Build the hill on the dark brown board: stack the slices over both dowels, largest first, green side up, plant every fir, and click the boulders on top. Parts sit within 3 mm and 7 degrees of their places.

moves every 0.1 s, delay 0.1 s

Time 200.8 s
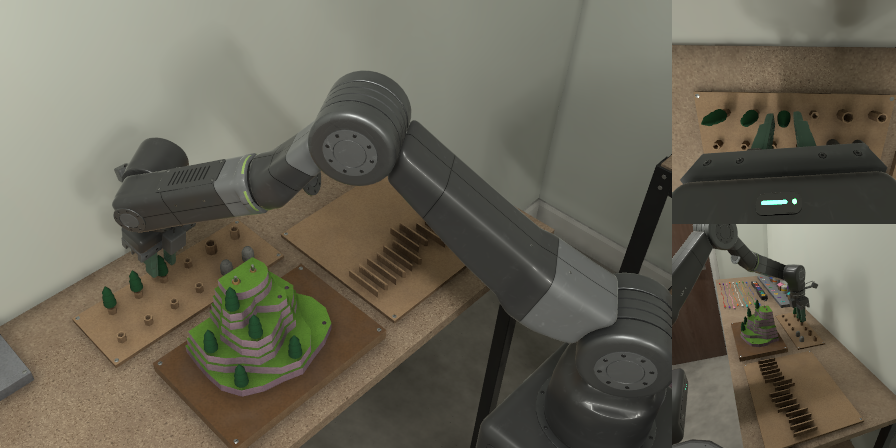C543 R427733472485598513566500575027e507631426

R501499500500500500497
hold
R501499499500500500497
hold
R502499500500500500497
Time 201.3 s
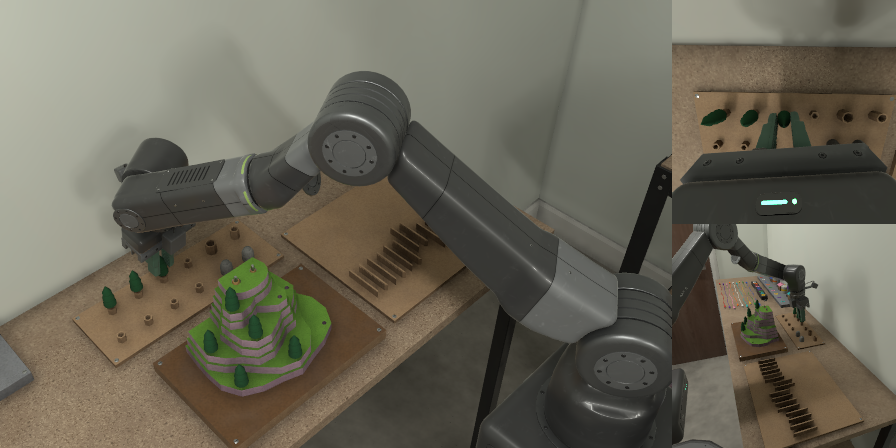C543 R427734471485598513566500575019e507631426

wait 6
R502499500
hold
hold
R502484500
R505469498
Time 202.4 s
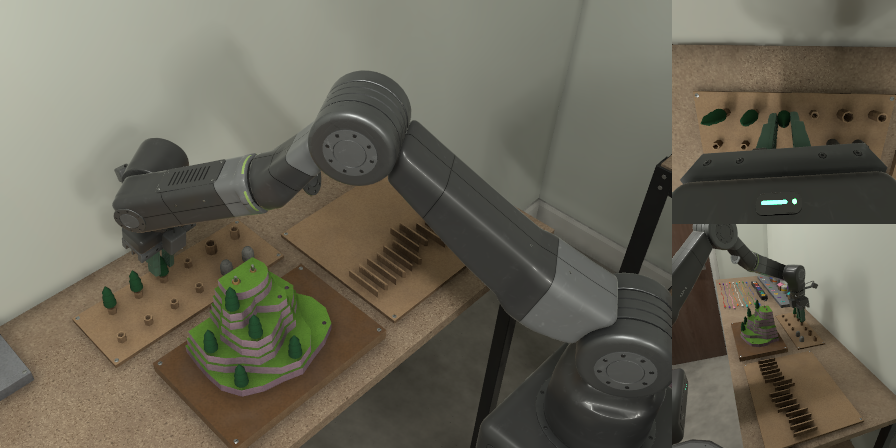C543 R427734471485598513566500575018e507630426

R514460492500499501500
R523460486500498500500
R531461482500498500500
R535464480500498500500
R536466479500498500500
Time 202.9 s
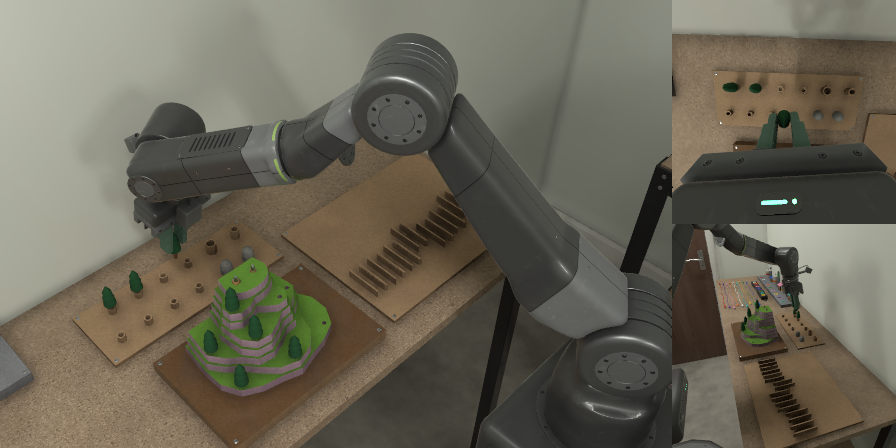C543 R437713465484598513564500577018e519616422

R536467478
R536467478500498499500
R537468478
R540476476500498500500
R543484474500497500500
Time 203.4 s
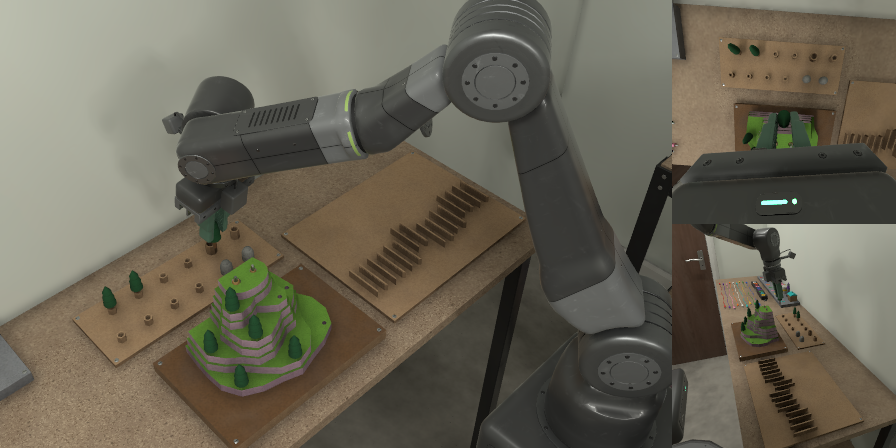C543 R456696453484598513561500579018e540600414

R545493473
R544501474499498500500
R534514480499498500500
R523524487
R511526494500499499500
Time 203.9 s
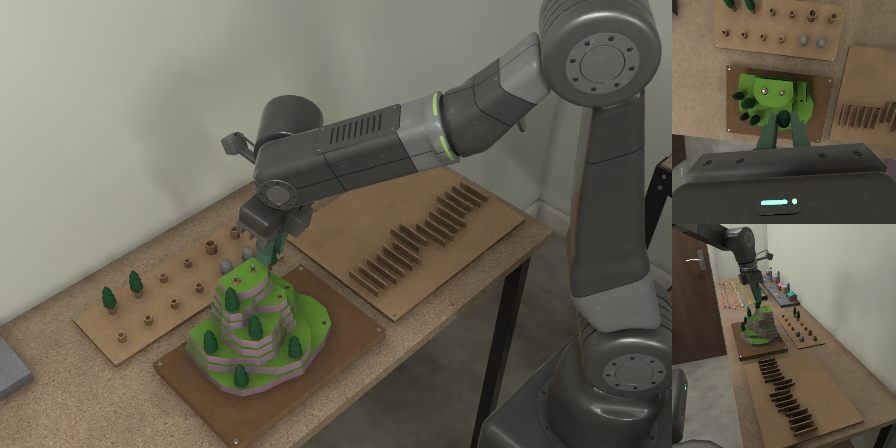C543 R477698440483598511558500582018e560591407

R503520498
R500511500
R501504500
hold
hold
R501502500499500499500
